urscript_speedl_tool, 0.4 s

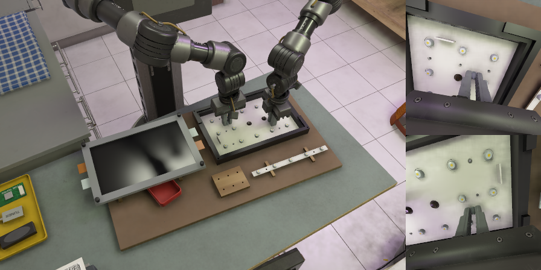R 76 1013 800, 0 100 0, -93 0 -38, 11. L 237 1013 800, 0 100 0, 37 0 -93, 11. Base. Camera 1053, -1 81 59, 100 1 0

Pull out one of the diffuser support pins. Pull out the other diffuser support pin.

speedl(in_tool([0.000, 0.000, -0.017, 0.00, 0.00, 0.00]), a=5) # right
rq_move(254) # right
speedl(in_tool([0.000, 0.000, 0.003, 0.00, 0.00, 0.00]), a=5) # left
rq_move(254) # left
set_base([0.000, 0.000, 0.000])
